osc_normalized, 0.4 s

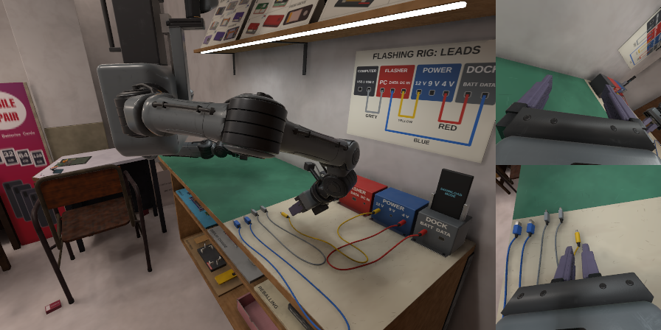R 454 -195 53, -35 59 -73, 86 52 0, 17. L 411 258 104, 98 -19 -7, -13 -87 47, 94. Base. Camera 256 -880 478, 6 93 -36, 100 -8 -3

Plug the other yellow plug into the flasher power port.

[-0.008, 0.013, -0.012, 0.000, 0.000, 0.000, 0.63, 0.000, 0.000, 0.000, 0.000, 0.000, 0.000, -1.00, 0.000, 0.000, 0.000]
